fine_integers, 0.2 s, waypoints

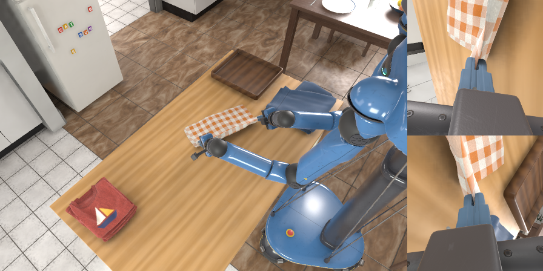R 477 -12 80, 63 -31 -71, 64 -31 70, 3. L 617 283 80, 64 -30 -71, -64 31 -70, 3. Base. Camera 94 893 1213, 38 -46 -80, -79 -62 -2
47729,-1166,8008,20552,12926,5307,254,61700,28277,8047,-13760,21803,-8922,294,0,0,0

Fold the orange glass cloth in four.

46730,-752,6862,20360,12915,5478,0,60699,28702,6889,-13634,21600,-9189,556,1,-13,-3
